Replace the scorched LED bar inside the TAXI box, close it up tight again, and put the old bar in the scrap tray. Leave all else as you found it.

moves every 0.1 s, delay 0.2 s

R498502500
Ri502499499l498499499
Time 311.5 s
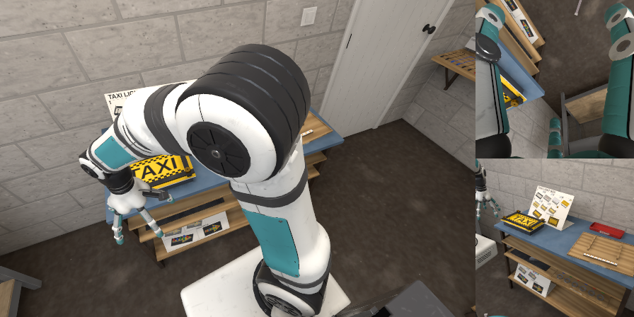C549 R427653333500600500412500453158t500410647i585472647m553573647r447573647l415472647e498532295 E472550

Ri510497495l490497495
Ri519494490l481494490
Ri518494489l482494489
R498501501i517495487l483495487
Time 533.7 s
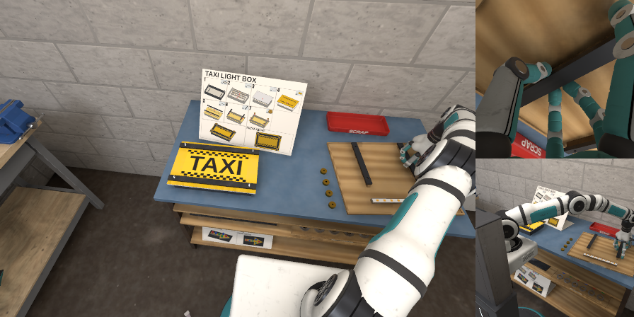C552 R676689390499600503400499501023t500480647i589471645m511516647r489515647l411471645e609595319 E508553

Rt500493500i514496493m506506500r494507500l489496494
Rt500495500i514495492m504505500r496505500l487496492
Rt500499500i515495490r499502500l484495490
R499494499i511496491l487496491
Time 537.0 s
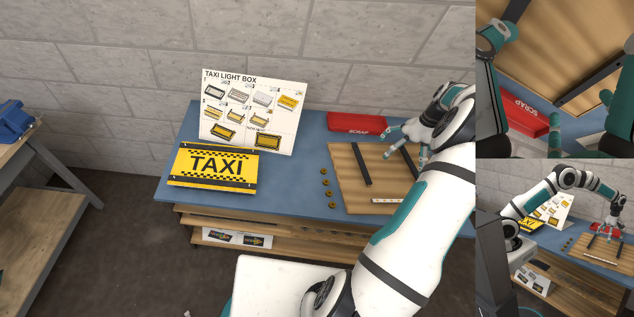C552 R647666388499600502404499527128t500428647i613463629m542558647r458558647l388463630e589559312 E508553

R434499491499516501500t500507500m494491500r507491500
R434499491499515501500t500508500m493491500r507491500
R435499491499515501500t500508500m493490500r507491500
R435499492499515501500t500508500m493490500r507490500
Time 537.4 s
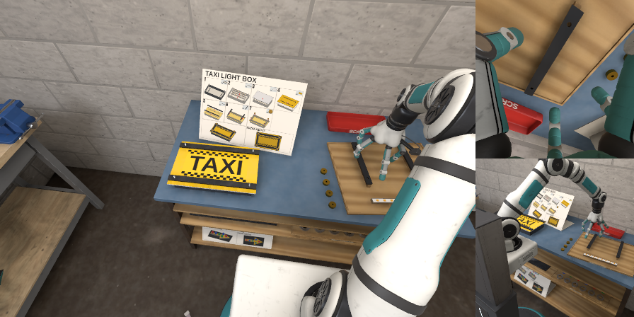C552 R619666385499600502413499549104t500436647i613463629m534547647r466547647l388463630e576547308 E508553

R435499494499515501500t500508500m493490497r507490497
R434499496500516501500t500509500m493491492r507490492
R435499499500516501500t500510500m493491489r506491489
R435499502499516501500t500510498m494492490r506492490
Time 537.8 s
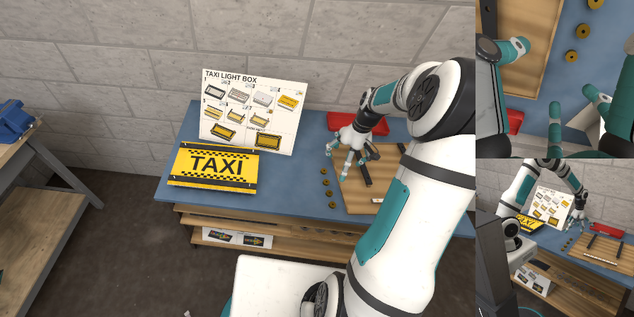C552 R591666382500600501426499567078t500446647i613463629m525535645r475535645l388463630e563541304 E508553

R435499505499516501500t500510494m494492494r506492494
R435499508500516501500t500511490m498497497r503497497
R436499510500516501500t500511489m498498499r502498499
R437499513500516501500t500510492m498497499r502497499
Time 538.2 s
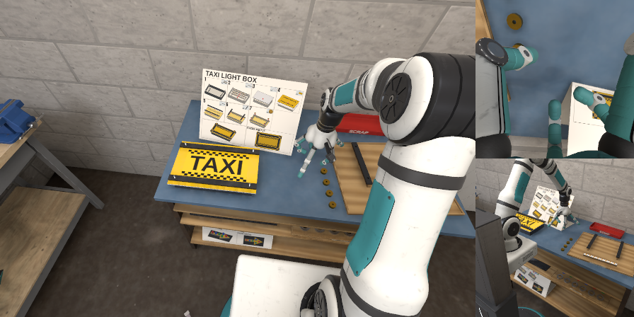C552 R562666384500600501444499583051t500460642i613463629m518524634r482524634l388463630e553540304 E508553

R437499515500516501500t500507497m499499499r500499499
R437499515500515501500i498501502m495493496r504493496l501501501
R437499515500515501500t500495502i500501500m499499500r501499500l499500499
R437499515500516501500t500498499r500500501l499500499
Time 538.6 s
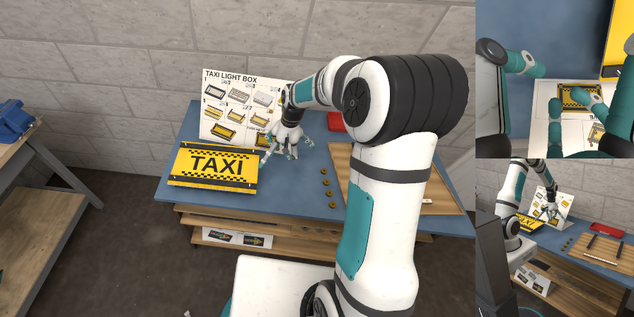C552 R535666390500600500465500594039t500472633i613463629m516522632r484522632l388463630e542543309 E508553

R437499515500516501500t500503499i501500499
R438499515500516501500l497499497
R439500514500516500500t500504499
R443502513500515500500
